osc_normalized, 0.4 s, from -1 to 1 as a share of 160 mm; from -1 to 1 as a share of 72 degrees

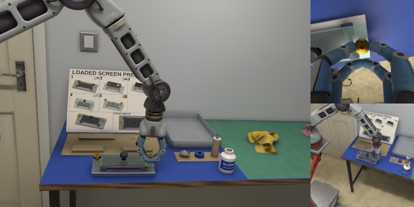R 367 -603 58, 0 0 -100, -16 -99 0, 20, tips 19 -18 147, 18 18 147, -18 6 143, -18 -6 143. Base. Camera -488 -453 540, 94 -17 -31, -15 -99 8

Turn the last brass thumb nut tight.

[0.063, 0.075, 0.001, -0.001, 0.003, -0.711, 0.91, -0.001, -0.018, 0.007, 0.000, 0.031, 0.017, 0.000, 0.030, 0.011, 0.000, -0.024, 0.015, 0.000, 0.000, 0.000]
